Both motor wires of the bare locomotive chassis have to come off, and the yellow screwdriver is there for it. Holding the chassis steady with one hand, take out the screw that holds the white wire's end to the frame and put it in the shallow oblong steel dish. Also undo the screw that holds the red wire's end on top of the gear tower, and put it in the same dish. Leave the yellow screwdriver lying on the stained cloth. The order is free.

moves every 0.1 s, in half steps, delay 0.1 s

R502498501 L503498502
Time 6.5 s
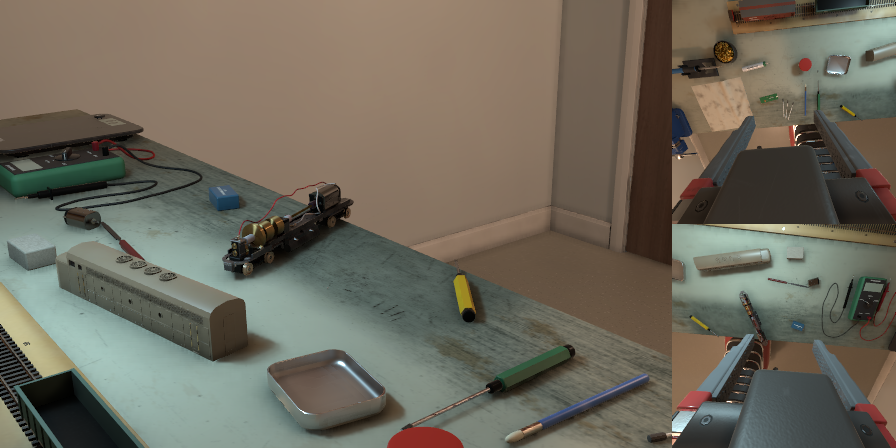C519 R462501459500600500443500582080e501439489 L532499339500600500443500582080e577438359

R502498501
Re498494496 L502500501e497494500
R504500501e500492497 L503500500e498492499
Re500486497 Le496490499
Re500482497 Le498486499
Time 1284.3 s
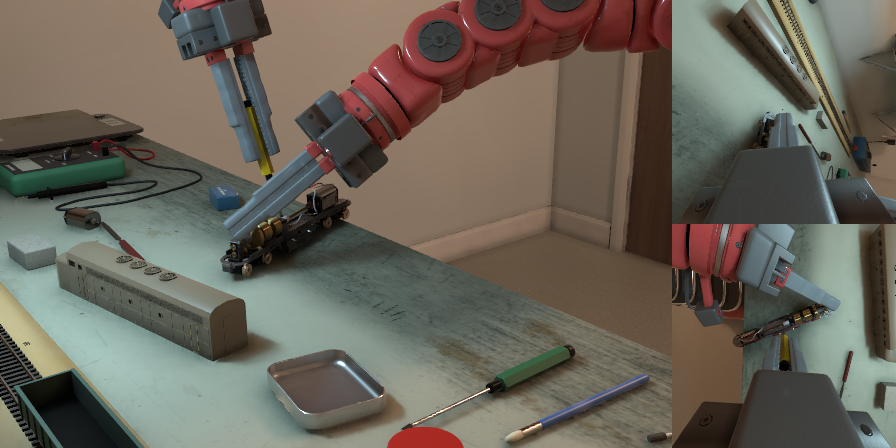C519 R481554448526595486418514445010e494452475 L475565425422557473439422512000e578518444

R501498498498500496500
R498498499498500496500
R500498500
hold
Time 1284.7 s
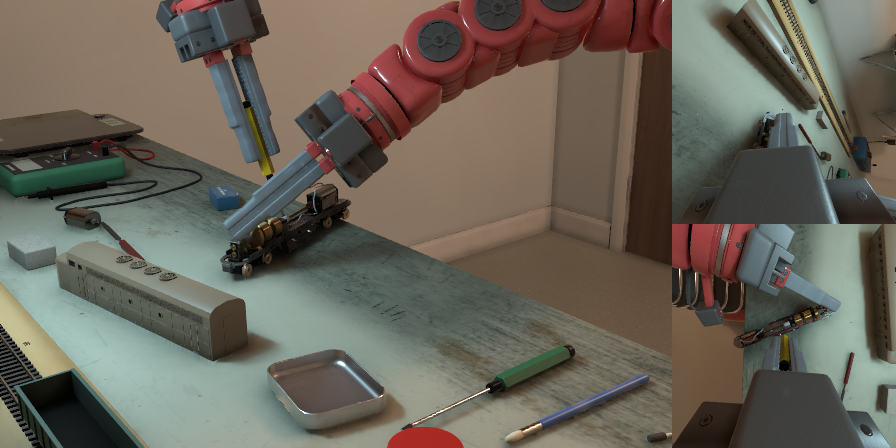C519 R481554448529594485418516445010e493454476 L475565425422557473439422512000e578518444

hold
hold
hold
R502498497
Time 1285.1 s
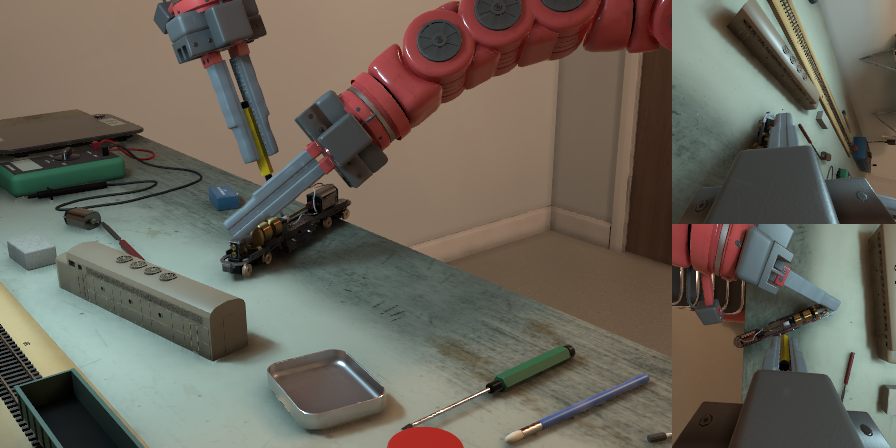C519 R481554448530594484418516445010e493454476 L475565425422557473439422512000e578518444

R502500497
R502504497
R503506500
R502504501
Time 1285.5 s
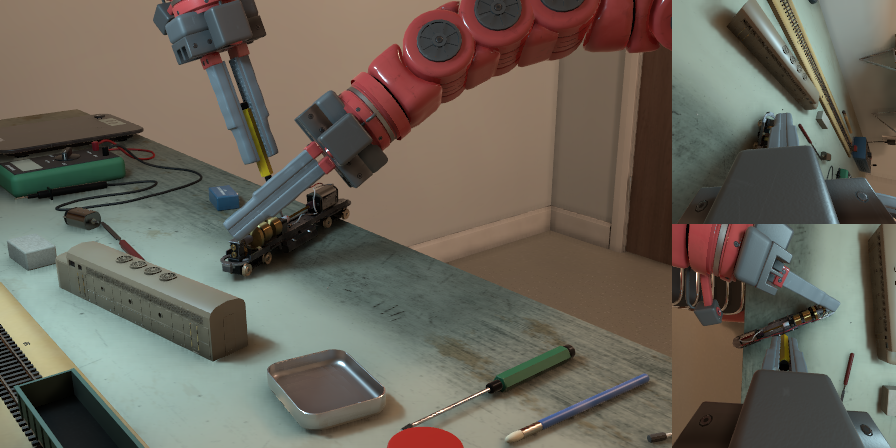C519 R481554448530594484418517445010e493455476 L475565425422557473439422512000e578518444

R499500502
R498498503
hold
R496498502
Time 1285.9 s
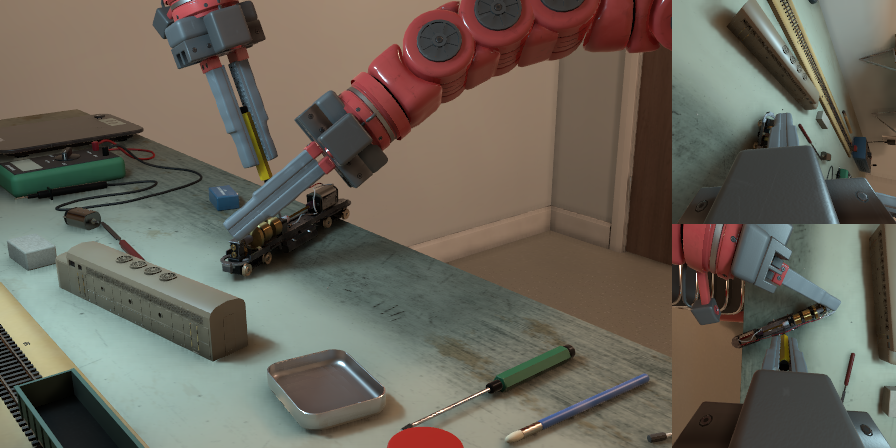C519 R481555448530594484418517445010e493456477 L475565425422557473439422512000e578518444

hold
R496498502
R496496502
R496496502500500503500
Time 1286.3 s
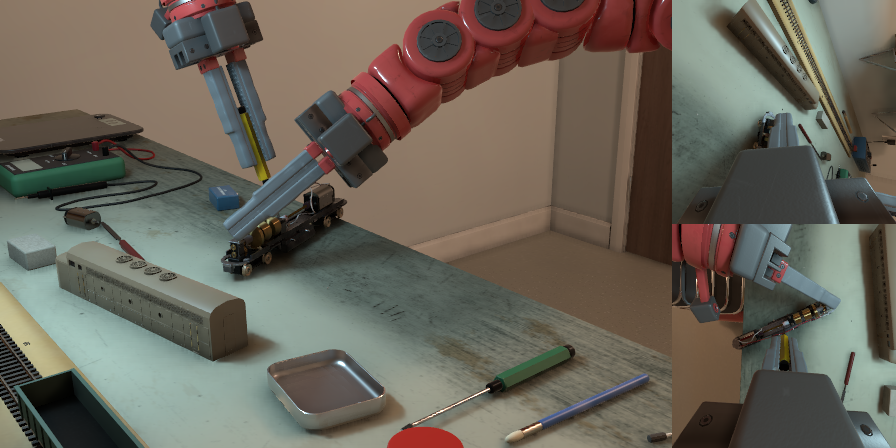C519 R480555448530594484418517445010e492457477 L475565425422557473439422512000e578518444

R499496502
R503496500
R507496498
R507492498
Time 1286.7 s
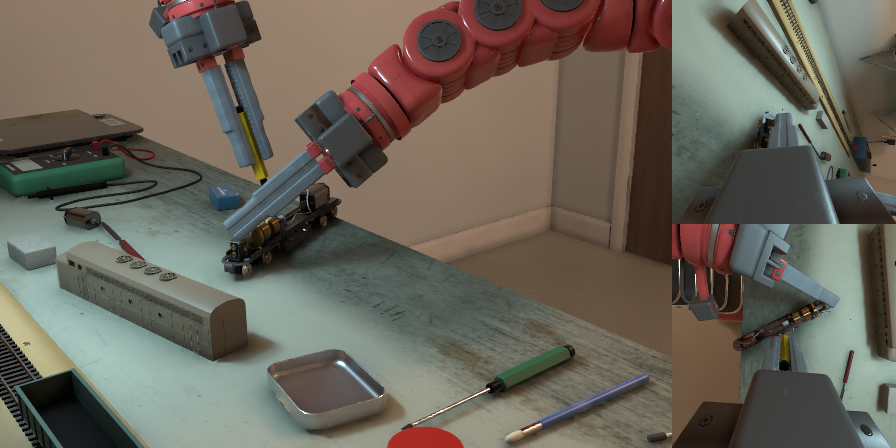C519 R480555449530594484418516445010e492456477 L475565425422557473439422512000e578518444

R508490499
R507490501
hold
hold
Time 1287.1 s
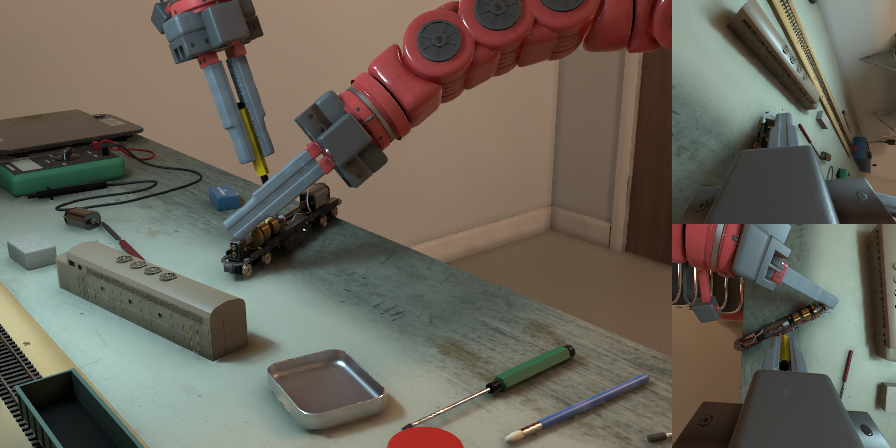C519 R480554449529594484418516445010e493454477 L475565425422557473439422512000e578518444

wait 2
R503496500500498500500
R503496500500496500500
hold
R502498501499496502500
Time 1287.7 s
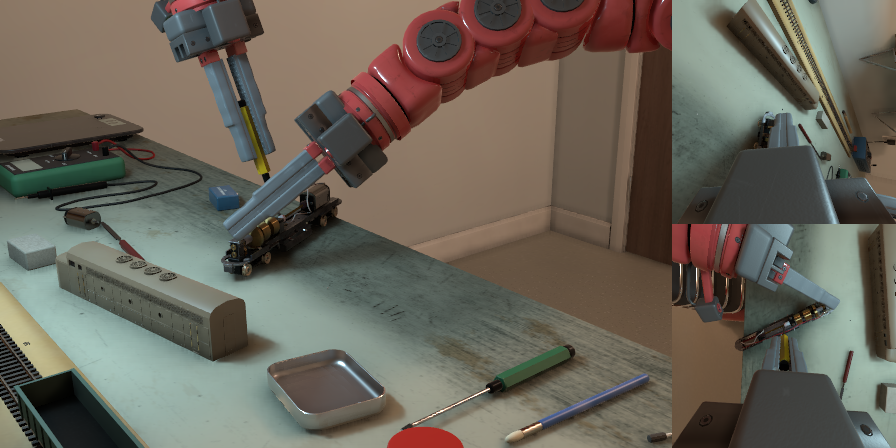C519 R480554449529594484419516444010e493454477 L475565425422557473439422512000e578518444

hold
hold
hold
R503496500501504498500
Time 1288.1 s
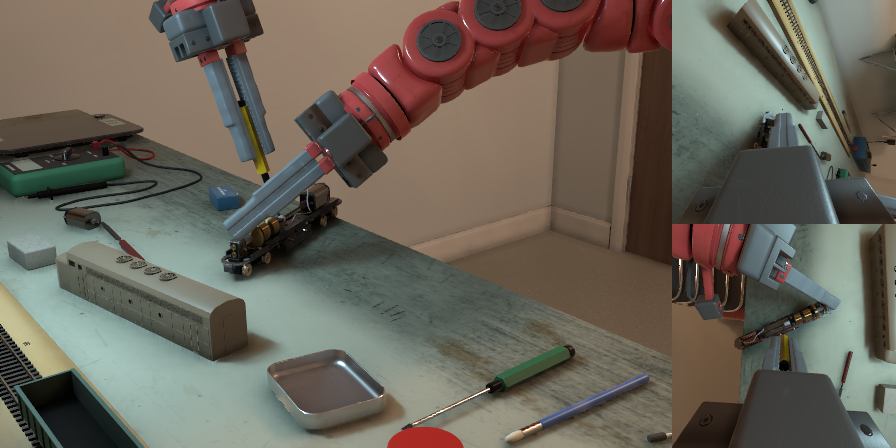C519 R480554449529594484420515443010e493454477 L475565425422557473439422512000e578518444

R506498499501508498500
R506498499504512498500
R506500499504512498500
R506498499504512498500
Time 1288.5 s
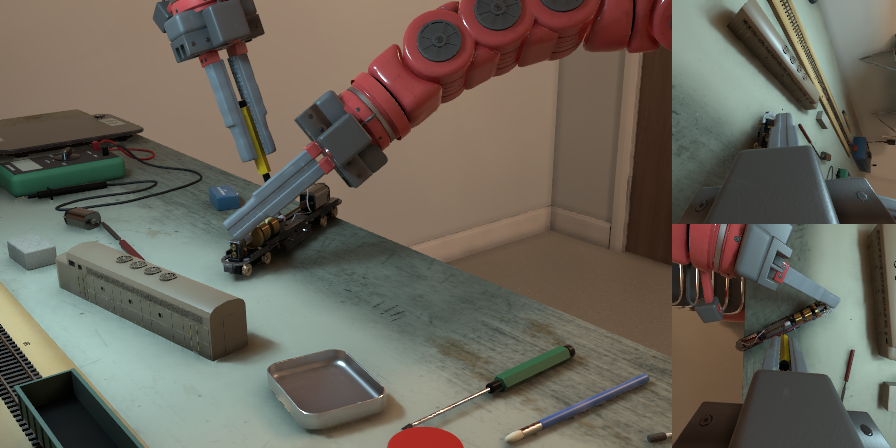C519 R481554449529594484417517446010e492454477 L475565425422557473439422512000e578518444

R504498498504512498500
R504498498504510498500
R504498498503508500500
hold
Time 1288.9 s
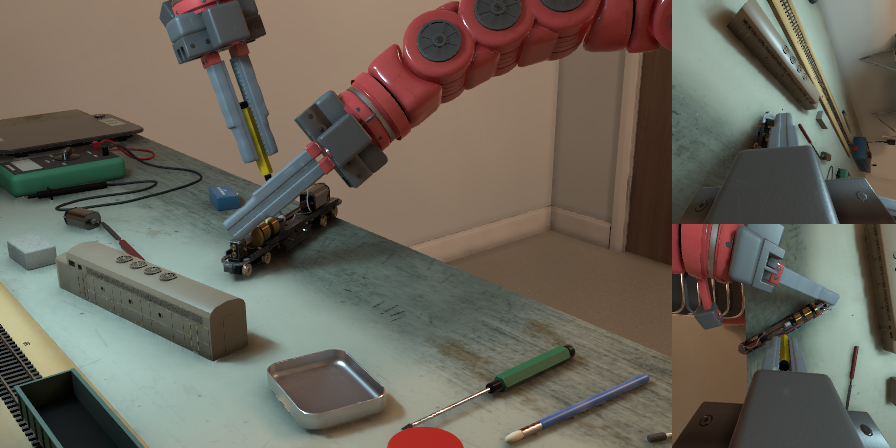C519 R481554449530594485414519452010e492454476 L475565425422557473439422512000e578518444

R503498500500504500500
hold
hold
hold
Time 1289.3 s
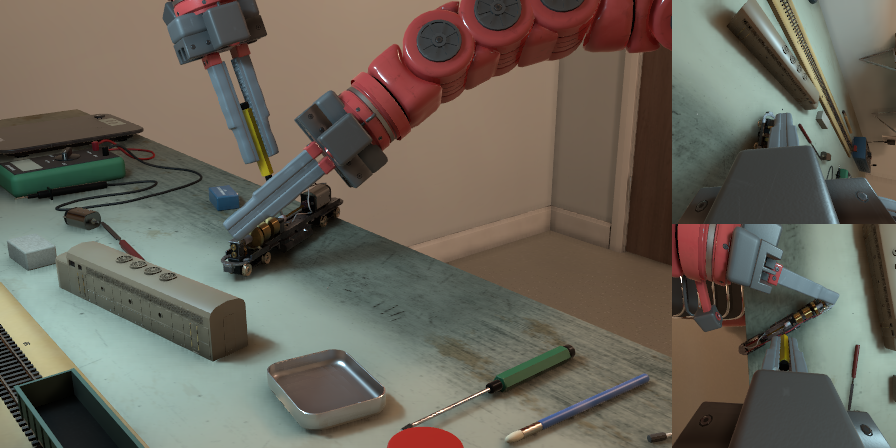C519 R481554449529594484413519454010e492454476 L475565425422557473439422512000e578518444

hold
hold
hold
R503498500
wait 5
R504498498
hold
hold
hold
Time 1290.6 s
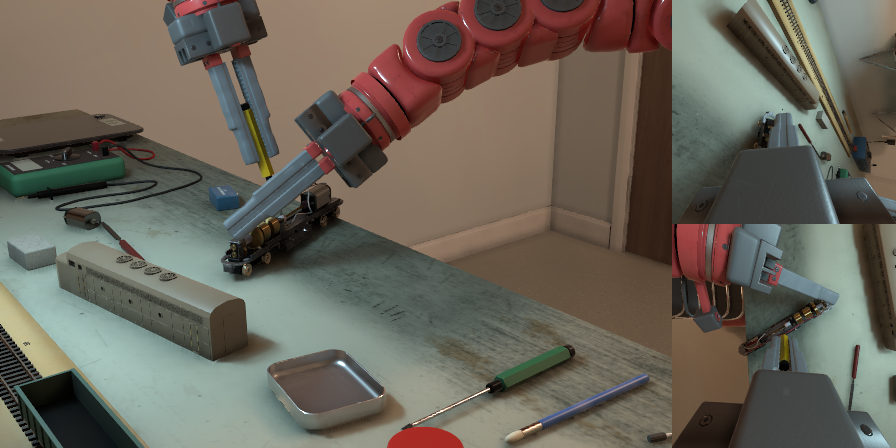C519 R481554449529594484413519454010e492454476 L475565425422557473439422512000e578518444

hold
hold
R503496500
hold
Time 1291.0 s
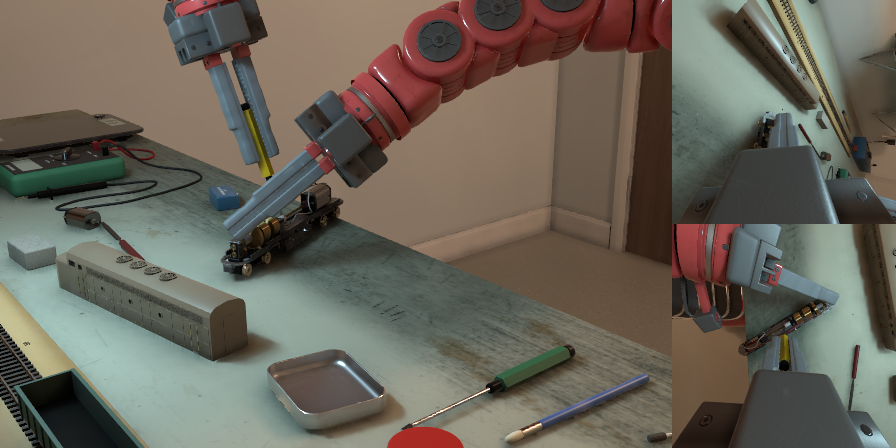C519 R481554449529594484413519454010e493454476 L475565425422557473439422512000e578518444

hold
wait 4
R504498501
hold
hold
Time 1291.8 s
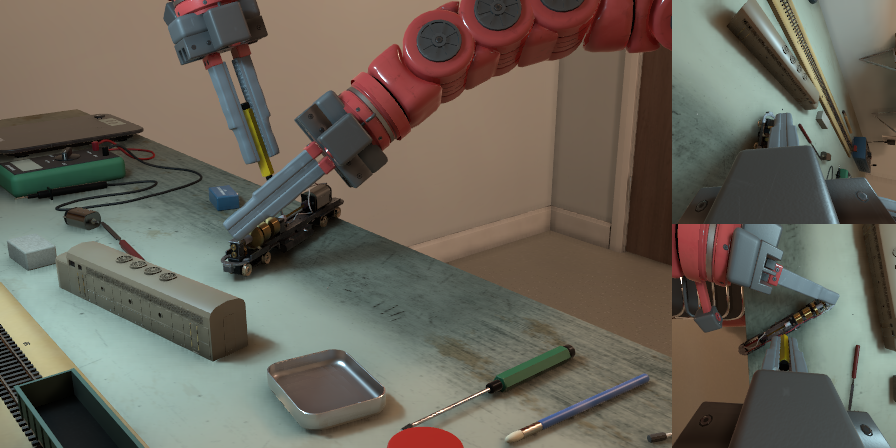C519 R481554449529594484413519454010e493454476 L475565425422557473439422512000e578518444

hold
hold
hold
hold
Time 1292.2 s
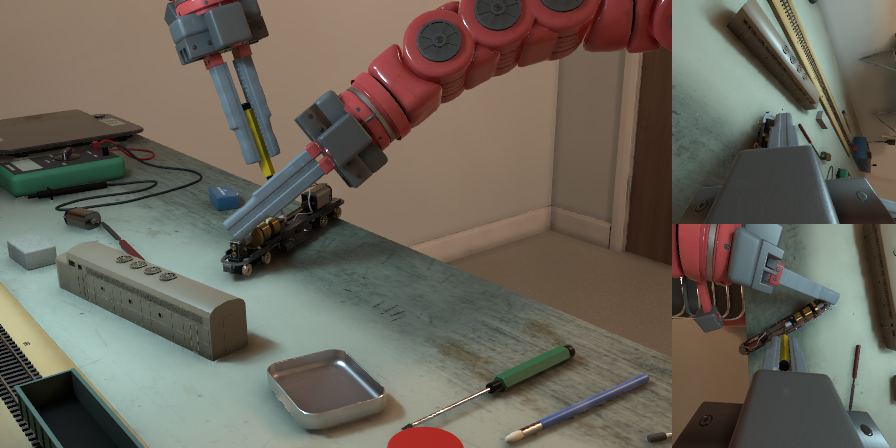C519 R481554449529594484413519454010e493453476 L475565425422557473439422512000e578518444

hold
R501496498
hold
hold
hold
R503498500
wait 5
R501498498
hold
hold
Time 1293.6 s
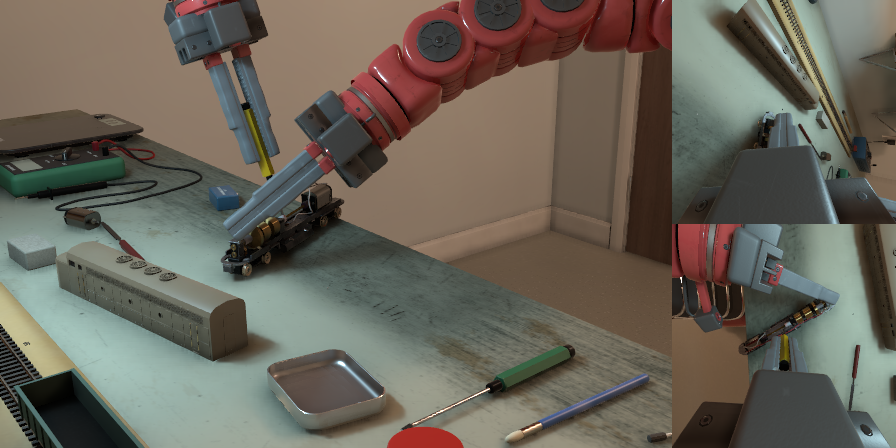C519 R481554449529594484413519454010e492454476 L475565425422557473439422512000e578518444

hold
R503498500
hold
hold
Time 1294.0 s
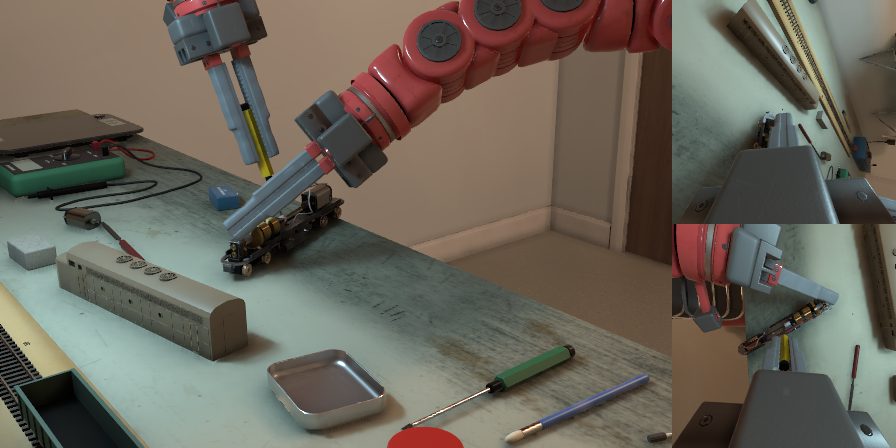C519 R481554449529594484413519454010e492454476 L475565425422557473439422512000e578518444

R504498498
hold
hold
hold
